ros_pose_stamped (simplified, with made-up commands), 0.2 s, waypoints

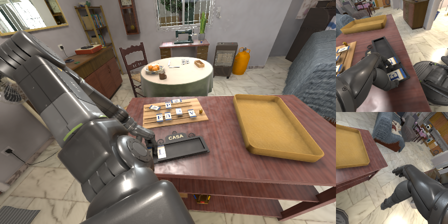R 461 -100 1186, 0 0 -100, 100 0 0, 96, tips 15 -12 123, 21 106 124, 4 106 125, -13 107 122, -28 104 102. L 115 421 832, -15 -43 -89, -93 37 -3, 25, tips 15 -19 124, 15 -75 126, 6 -44 67, -10 -42 59, -22 -41 54. Base. Head 62 38. Camera 75 78 1339, 32 70 -64, 88 -47 -8
right_pose: {position: {x: 0.4609, y: -0.1002, z: 1.1865}, orientation: {x: -0.707, y: -0.707, z: 0.003, w: 0.000}}
right_gripper: {position: 0.0960}
right_thumb: {thumb_x: 0.0149, thumb_y: -0.0120, thumb_z: 0.1231}
right_index: {index_x: 0.0211, index_y: 0.1056, index_z: 0.1242}
right_middle: {middle_x: 0.0039, middle_y: 0.1063, middle_z: 0.1253}
right_ring: {ring_x: -0.0125, ring_y: 0.1067, ring_z: 0.1216}
right_little: {little_x: -0.0281, little_y: 0.1044, little_z: 0.1022}
left_pose: {position: {x: 0.1150, y: 0.4213, z: 0.8318}, orientation: {x: 0.542, y: -0.808, z: 0.140, w: 0.184}}
left_gripper: {position: 0.0250}
left_thumb: {thumb_x: 0.0145, thumb_y: -0.0195, thumb_z: 0.1245}
left_index: {index_x: 0.0152, index_y: -0.0748, index_z: 0.1256}
left_middle: {middle_x: 0.0063, middle_y: -0.0440, middle_z: 0.0666}
left_ring: {ring_x: -0.0098, ring_y: -0.0417, ring_z: 0.0594}
left_little: {little_x: -0.0218, little_y: -0.0408, little_z: 0.0540}
base: {forward: 0.0000, left: 0.0000, turn_left: 0.000}
head: {pan: 1.078, tilt: 0.655}

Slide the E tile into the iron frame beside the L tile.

right_pose: {position: {x: 0.4606, y: -0.1002, z: 1.1869}, orientation: {x: -0.707, y: -0.707, z: 0.003, w: 0.001}}
left_pose: {position: {x: 0.1378, y: 0.4139, z: 0.8312}, orientation: {x: 0.560, y: -0.796, z: 0.144, w: 0.181}}
left_gripper: {position: 0.0281}
left_thumb: {thumb_x: 0.0147, thumb_y: -0.0177, thumb_z: 0.1245}
left_index: {index_x: 0.0152, index_y: -0.0760, index_z: 0.1256}
left_middle: {middle_x: 0.0063, middle_y: -0.0430, middle_z: 0.0715}
left_ring: {ring_x: -0.0098, ring_y: -0.0398, ring_z: 0.0623}
left_little: {little_x: -0.0217, little_y: -0.0404, little_z: 0.0554}
base: {forward: 0.0001, left: 0.0000, turn_left: 0.000}
head: {pan: 1.075, tilt: 0.655}
